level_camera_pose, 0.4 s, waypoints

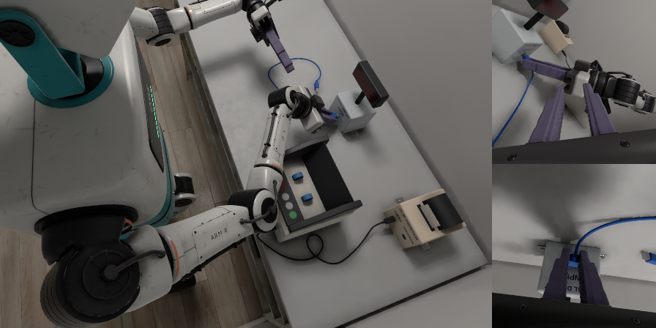R 315 757 509, 71 65 26, -34 0 94, 15. L 165 645 610, 46 16 -87, -35 -87 -34, 30. Base. Camera 797, 6 91 41, 100 -6 0
R579689377571565526466500594015 L541661403546516413465413466030 B500500500

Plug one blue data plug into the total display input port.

R583689378572564526466500594000
